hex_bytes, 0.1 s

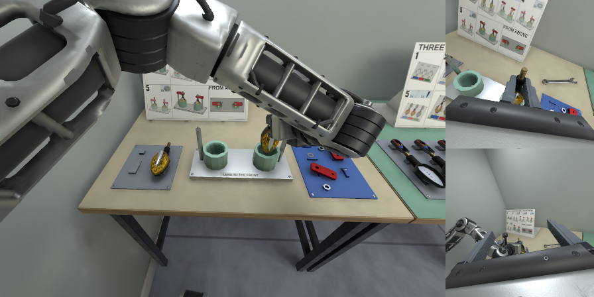R 354 -30 176, -57 7 82, 82 5 57, 110. L 131 250 363, -20 49 85, 97 -1 23, 17. Base. Head 8 44. Camera 422, 0 70 72, 100 0 0

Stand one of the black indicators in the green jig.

8008008008008008000007907F88348077E5801FFF800800800800800
